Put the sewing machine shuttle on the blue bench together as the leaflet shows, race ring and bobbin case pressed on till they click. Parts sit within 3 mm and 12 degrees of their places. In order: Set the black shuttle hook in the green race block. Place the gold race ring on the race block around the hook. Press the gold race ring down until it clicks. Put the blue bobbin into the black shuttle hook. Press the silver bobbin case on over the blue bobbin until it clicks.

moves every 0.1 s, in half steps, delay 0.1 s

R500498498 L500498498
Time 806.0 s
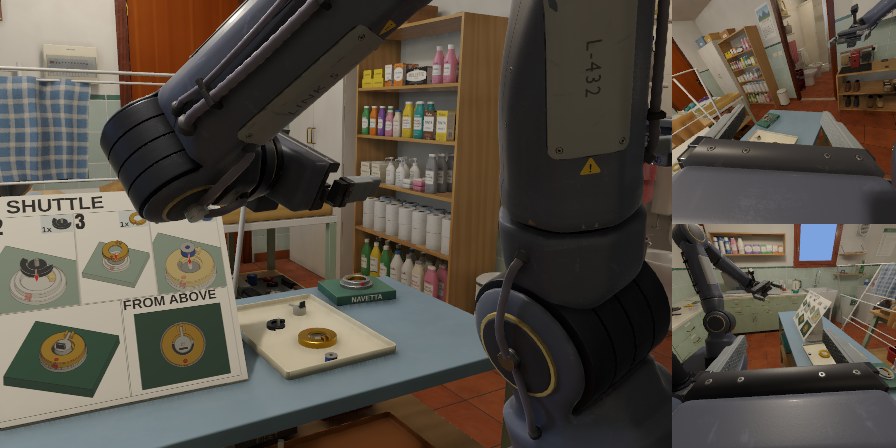C512 R599511450406507466465493593110e675468405 L497515398547508588580538454110e528462327

B505498500
B516493500
B531487500
B543482499
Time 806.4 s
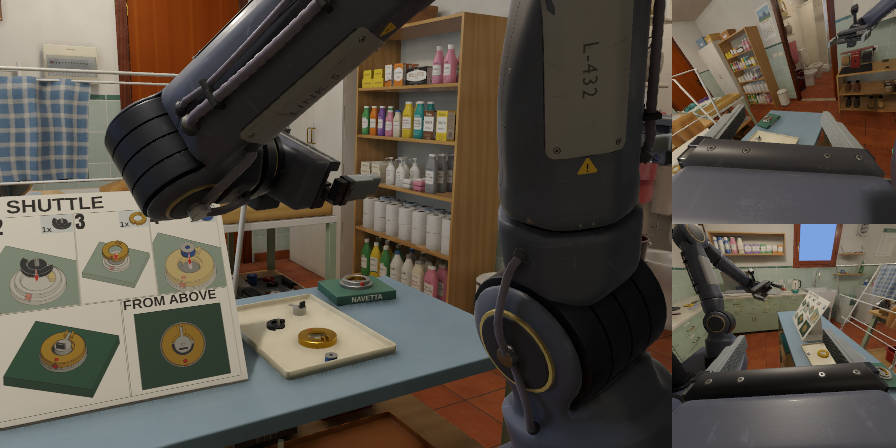C512 R599510455406507466465493593110e676468411 L498515403547507588580538454110e529462334

B549479499
B548479500
R502498494 B543482500
L502500498 B529488499
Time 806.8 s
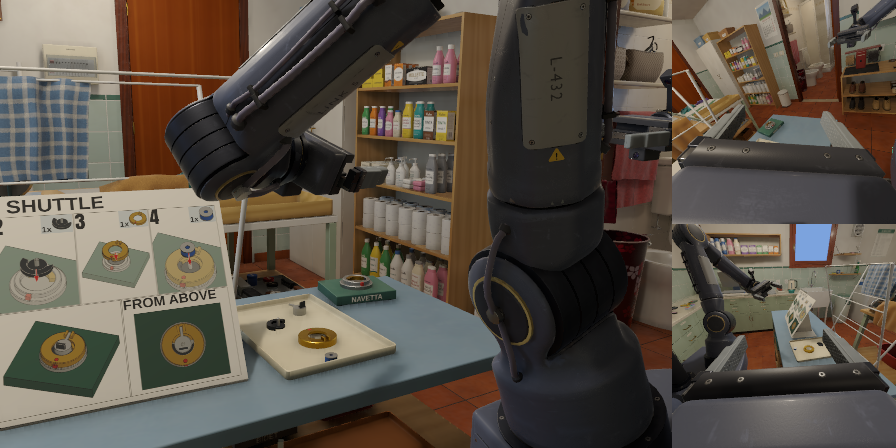C512 R604511478406507466465493594110e679468432 L502515426547508588580538454110e533462355

B514494499
hold
hold
hold
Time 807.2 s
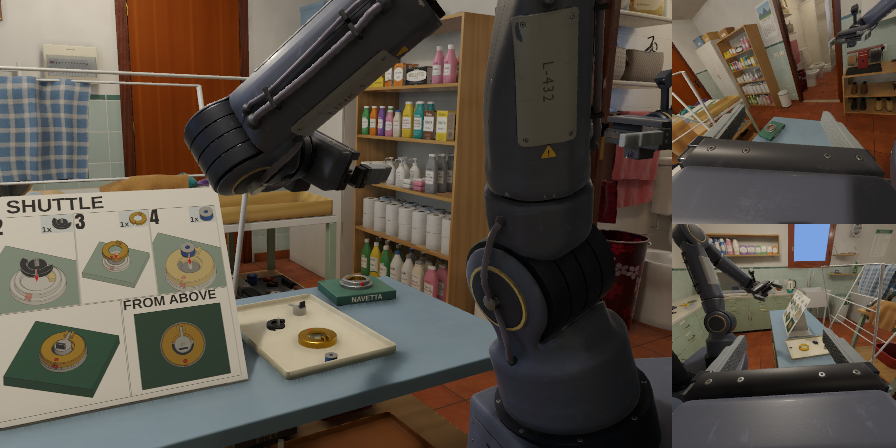C512 R604511480406507466465493594110e680468435 L503515429547507588580538454110e534462358

hold
hold
hold
hold
L500502500498500500500
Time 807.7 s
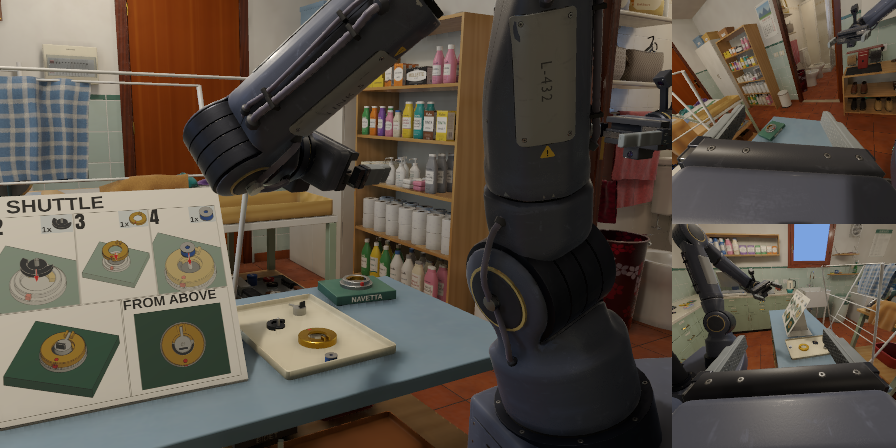C512 R604511481406507466465493594110e680468436 L503515430547508588580538454110e533462359

L502516506492504502500
L505544518480508505500
L507576530464514511500e473498529
L507608536447518518500e464500541
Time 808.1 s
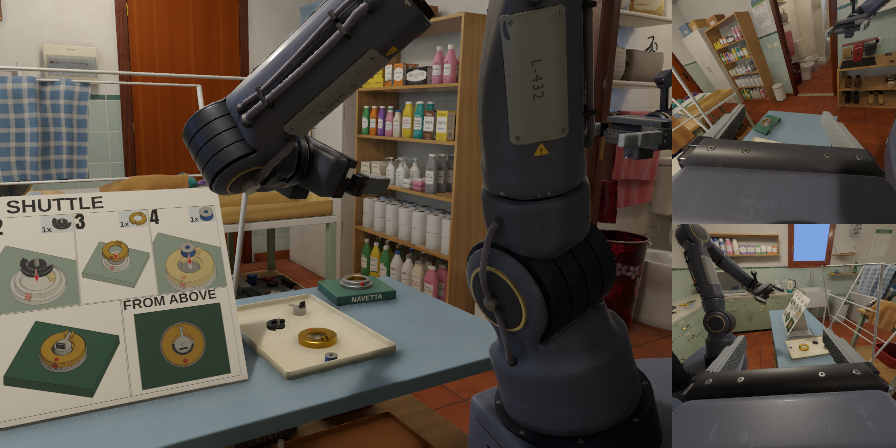C512 R604511481406507466465493594110e680468436 L504524433551522583576534444110e530462363

L503630536437524529500e462498556
L493644534432528543500e463500575
L479646531434532557500e469502585
L461636534441536570500
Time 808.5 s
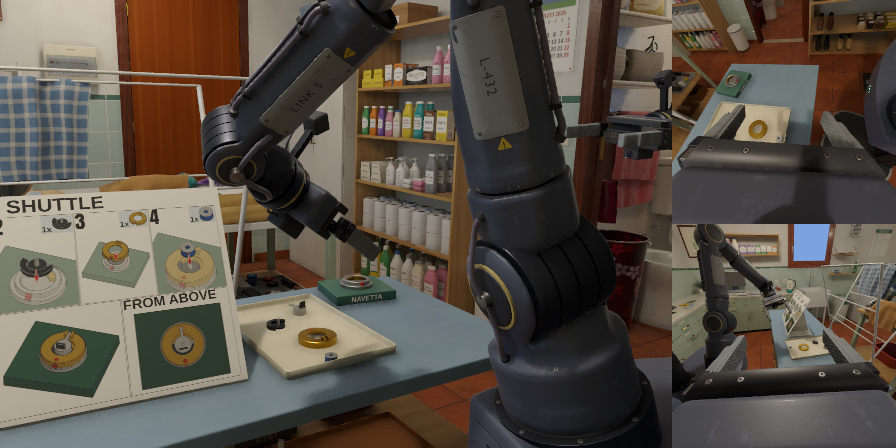C512 R604511481406507466465493594110e680469436 L502553441551569551554520419110e522462378

L448612550455540578500
L439588570469542583500
L442558590483544579500
L456530602495544572500
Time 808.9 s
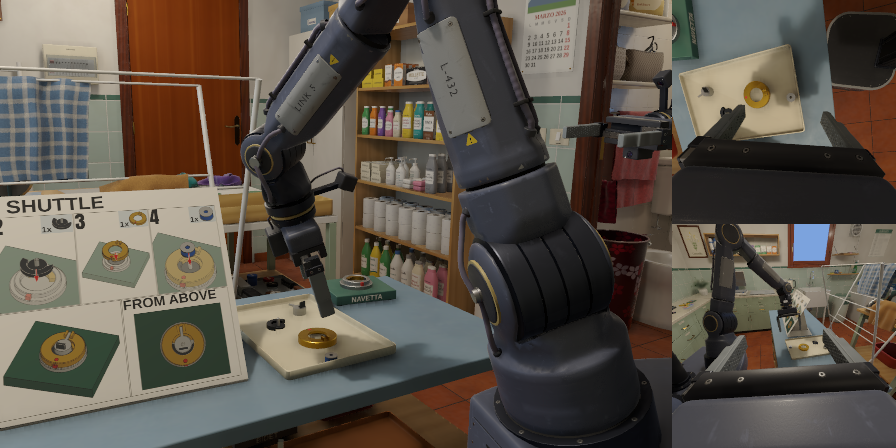C512 R604511481406507466465493594110e680468436 L491572455514597520516518403110e522463399

L474512607504542560500e525508569
L492502596508536546500e524508553
L501498576509528532500e520506539
L504496544507516518500
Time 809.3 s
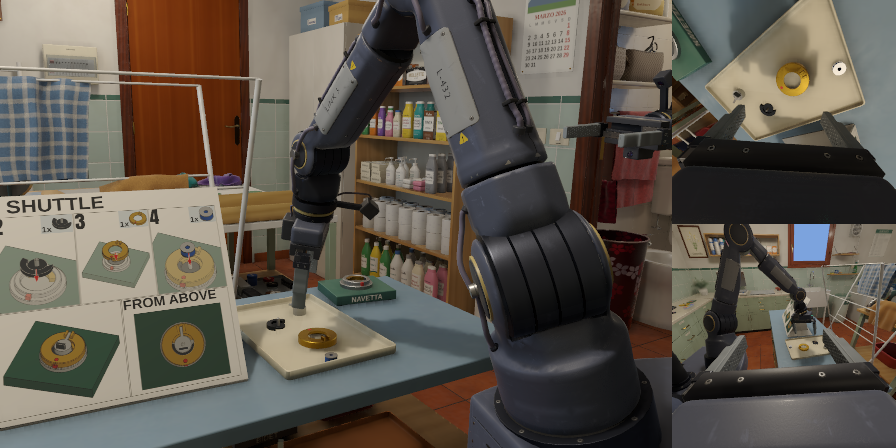C512 R604511481406507466465493594110e680468436 L488574475485596524482521404110e527465411

L501496518504508508500
L500498500502502502500
L500498498
hold
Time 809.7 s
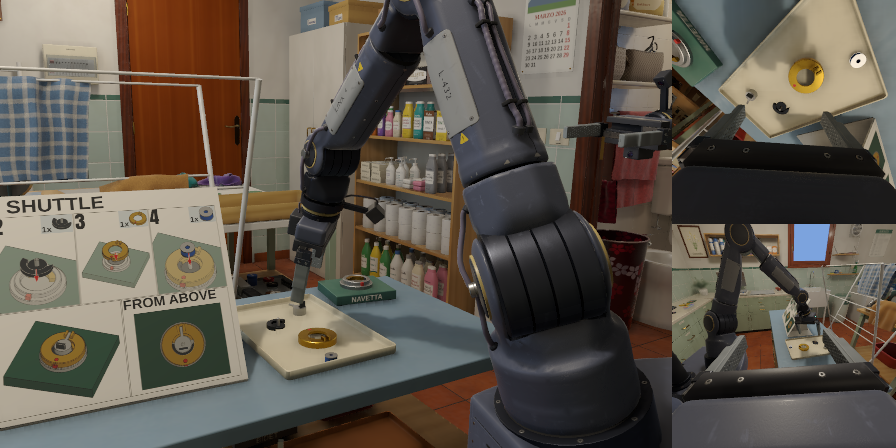C512 R604511481406507466465493594110e680468436 L488574478483595526478522405110e527465412

hold
hold
L500498496
hold
L500498496
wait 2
L500498498498506502460
L500500498496512502460
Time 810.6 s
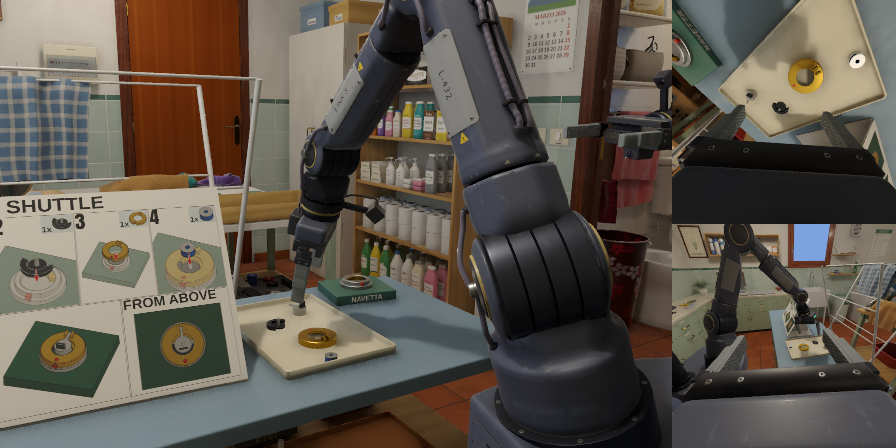C512 R604511481406507466465493594110e680468436 L488574477483595526477522405110e527465412

L498502502496520502460
L494504504494526504500
L490504506492532504460
L490506506492536504460
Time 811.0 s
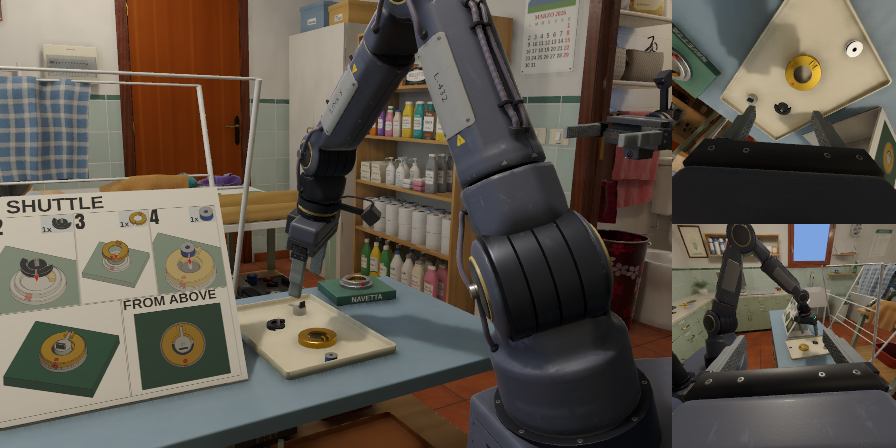C512 R604511481406507466465493594110e680468436 L487575478485596524460516410066e525466413

L488508508492538504460
L488510508492538506471
L488510510494538504500
L488510510494538504500
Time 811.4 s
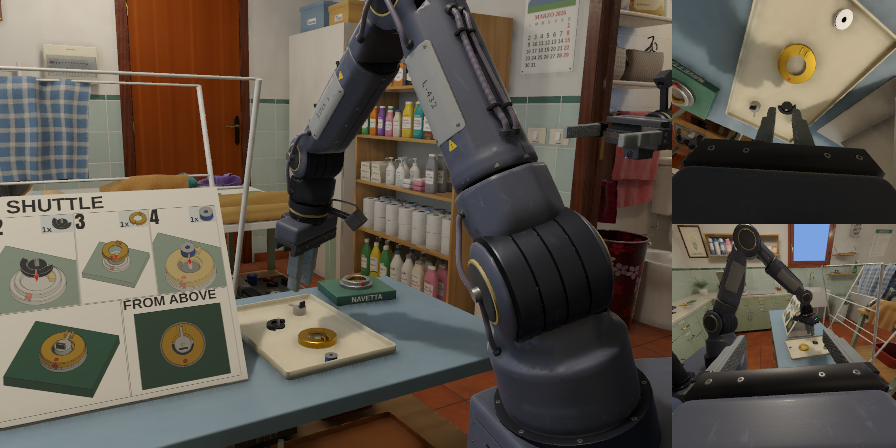C512 R604511481406507466465493594110e680468436 L484577480489597522437510423022e520469415

L486510509494538504500
L486510509494538504500
L486512509494538504500
L486512509494538504500
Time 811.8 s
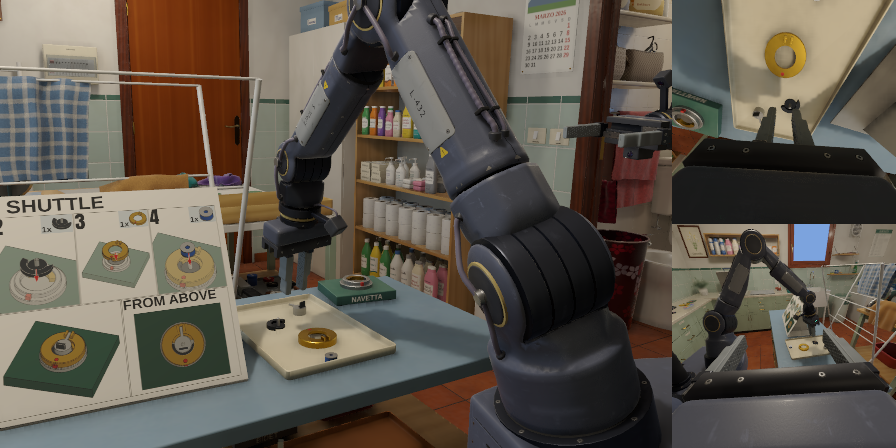C512 R604511481406507466465493594110e680468436 L481580483492598520418505443022e515472418

L486514509494538502500
L488514508494538502500
L488514510496538502500
L488514510496538502500
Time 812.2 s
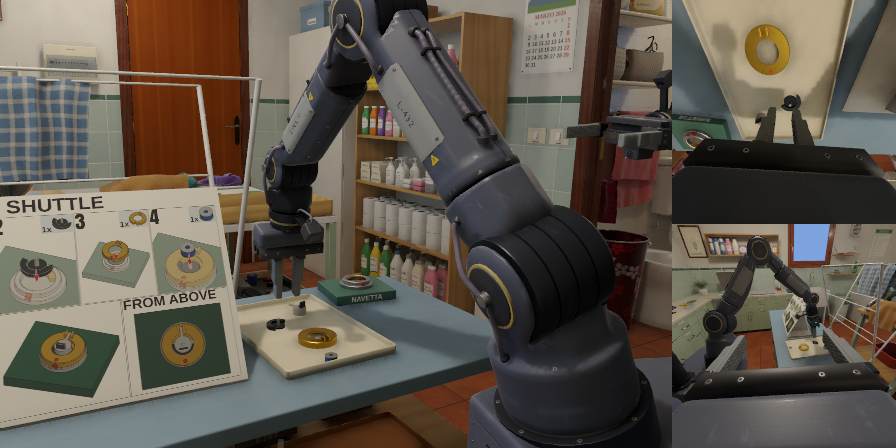C512 R604511481406507466465493594110e680468436 L478583485496598517405502468022e510476420

L486516509496538502500
L488518508496538502500
L490518506498532502500
L494516504498528500500
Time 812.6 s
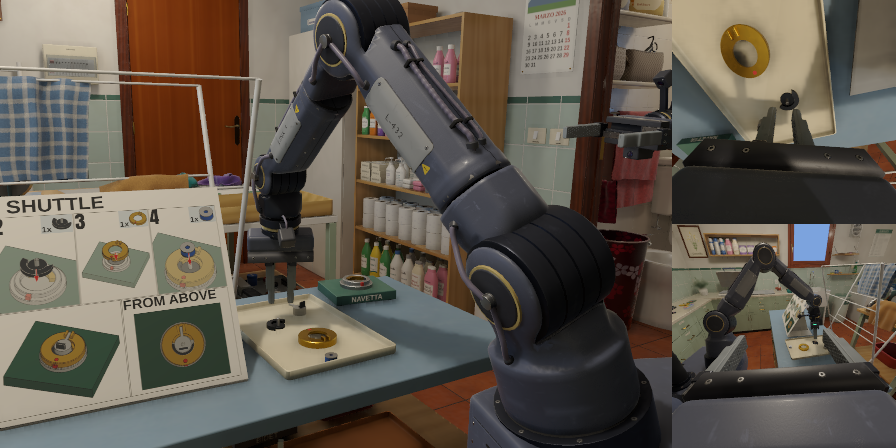C512 R604511481406507466465493594110e680468436 L475587487499599515400500494022e506481423

L496514502498520500500
L498512500500514500500
L500506500
hold
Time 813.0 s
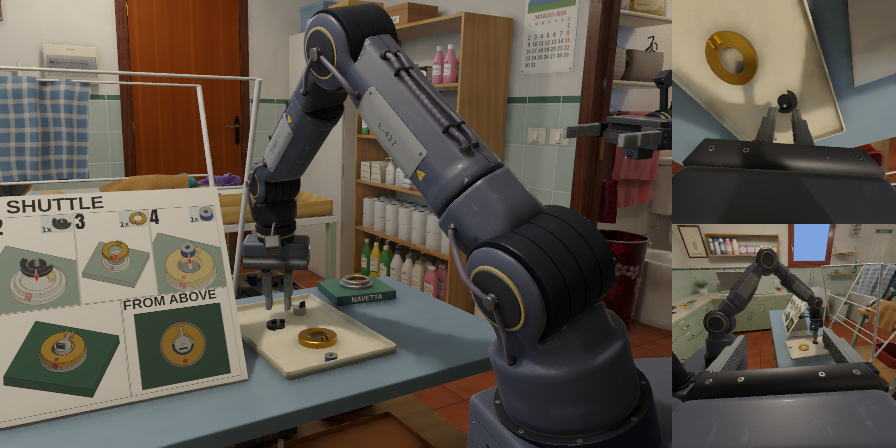C512 R604511481406507466465493594110e680468436 L475589487501599515400500505022e504483423

hold
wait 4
L500508498
L500518498
L500524498498500502500
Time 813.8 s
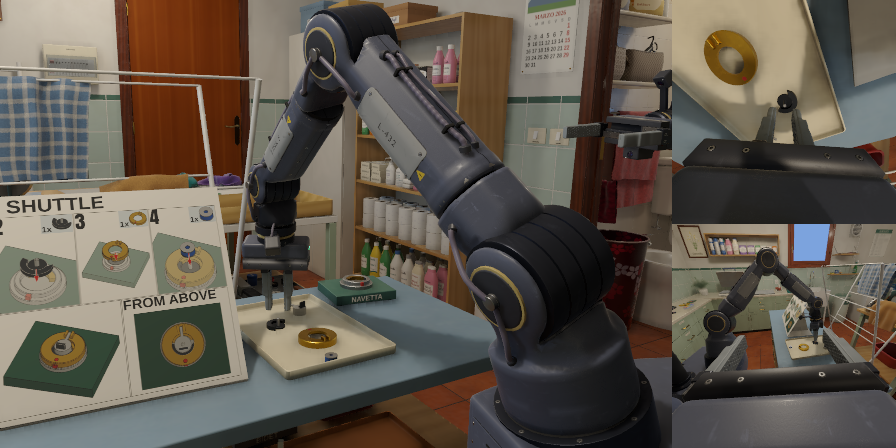C512 R604511481406507466465493594110e680468436 L475590487501599515400500505022e503484424

L502522498
L502516498500500500500
L500510498
hold
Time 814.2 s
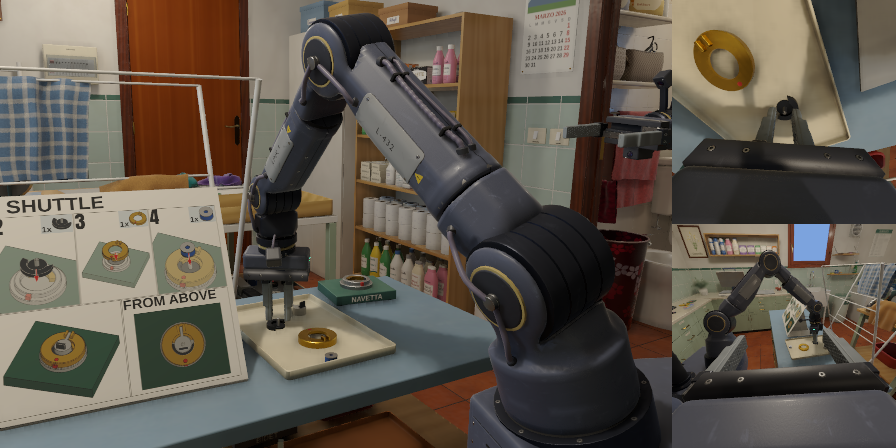C512 R604511481406507466465493594110e680468436 L475595487500599514400500505022e503486426

hold
hold
L502498498500500500478
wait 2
L500498498
hold
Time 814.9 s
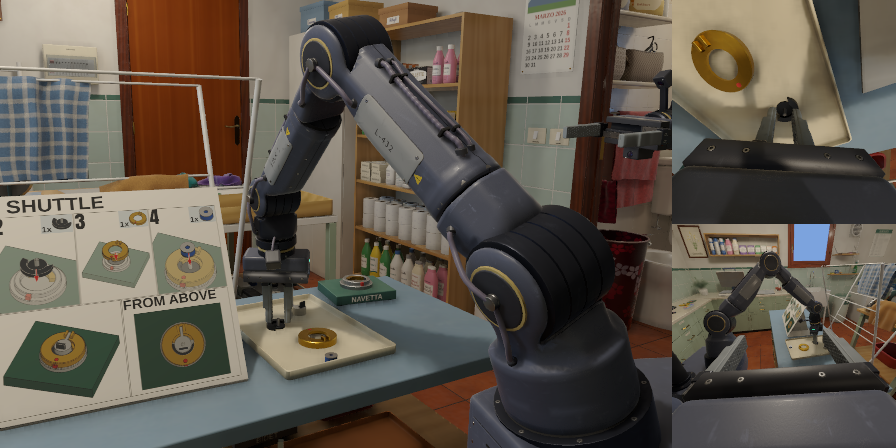C512 R604511481406507466465493594110e680468436 L475595487501599514400500505020e503486426

hold
hold
hold
L502490500
L504474502
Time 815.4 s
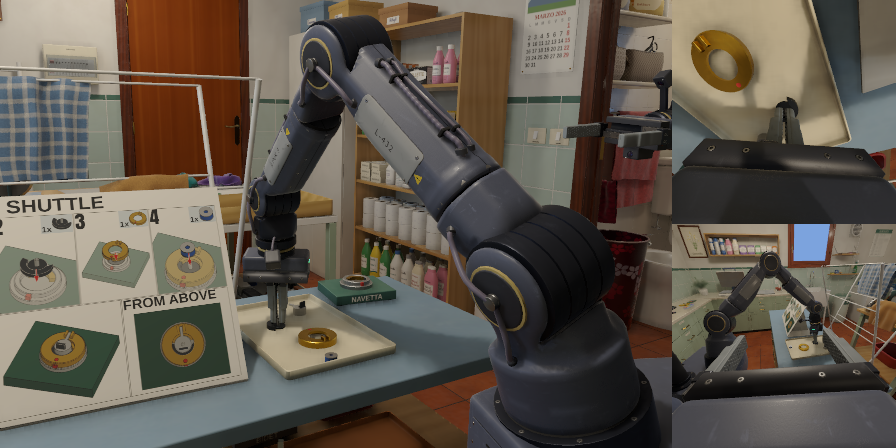C512 R604511481406507466465493594110e680468436 L475595487501599514400500505004e503486426

L508464508500494500500
L513462515498482500500
L517466521496472498500
L521470525496464498500
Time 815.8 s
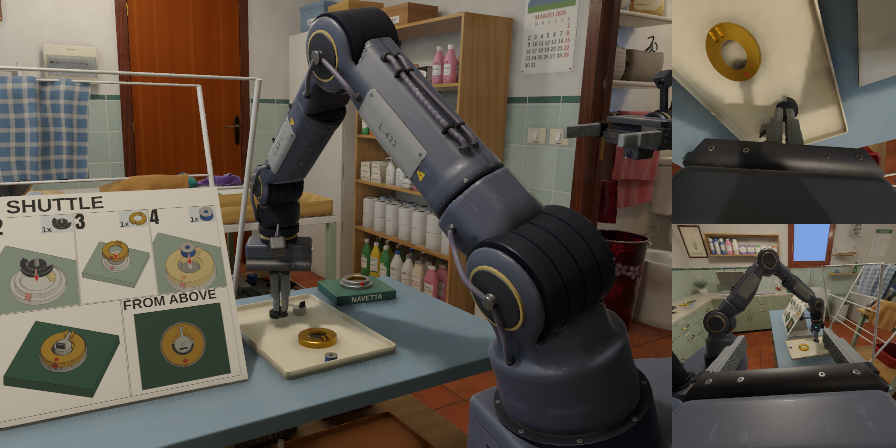C512 R604511481406507466465493594110e680468436 L477588490500599513400500496004e506483426

L523476527496462498500
L525478529496462498500
L523482531498460498500
L523484529498462498500
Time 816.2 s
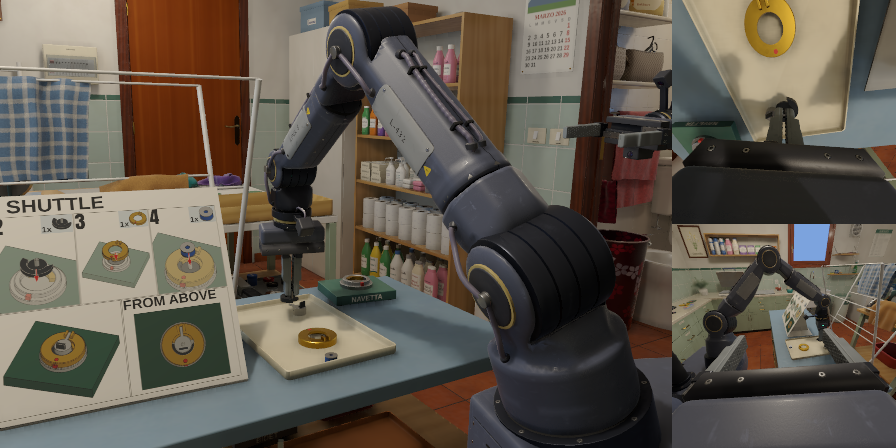C512 R604511481406507466465493594110e680468436 L481583496498599510405501469004e512483431

L525486529498462498500
L525488529498460498500
L525492529496460498500
L523490531496460500500
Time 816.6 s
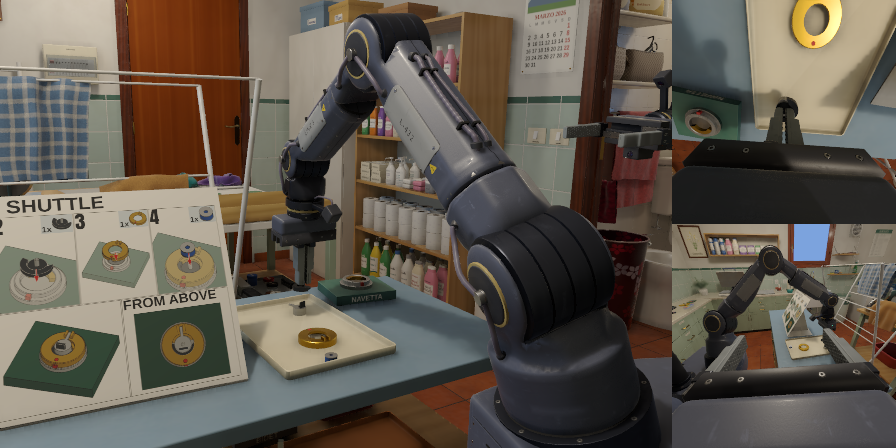C512 R604511481406507466465493594110e680468436 L486581502497600508418502443004e517484437

L525492531498462500500
L525492529498462500500
L525494529498462500500
L525494531498460500500
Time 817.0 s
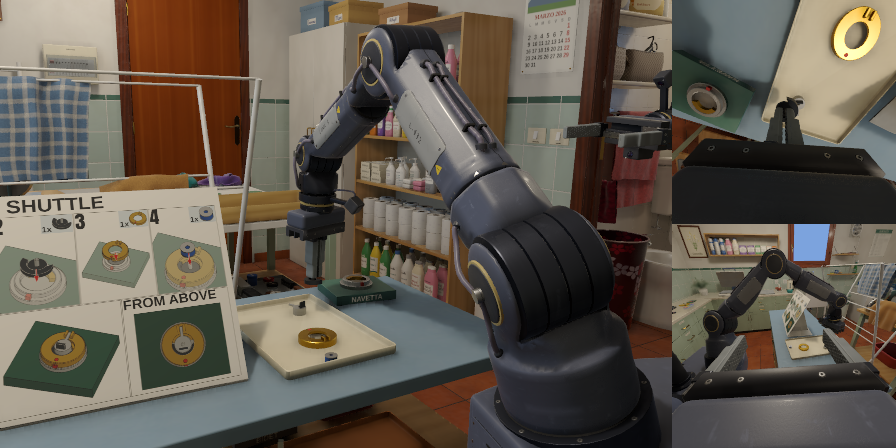C512 R604511481406507466465493594110e680468436 L491580509496600504437501422004e523487442

L523496529498460502500
L523496529498460502500
L525498529500462502500
L525498529500460502500
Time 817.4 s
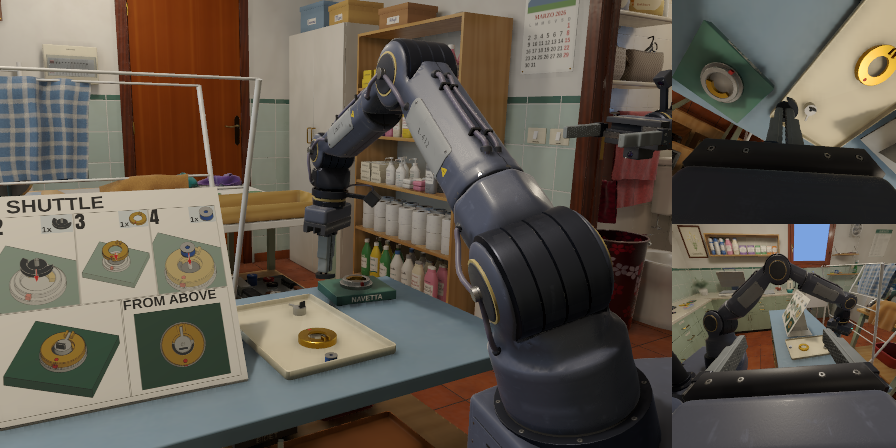C512 R604511481406507466465493594110e680468436 L496579516494600501462499408004e528492448

L523498529500462502500
L521500529500462502500
L523500529500460502500
L523500527498460502500
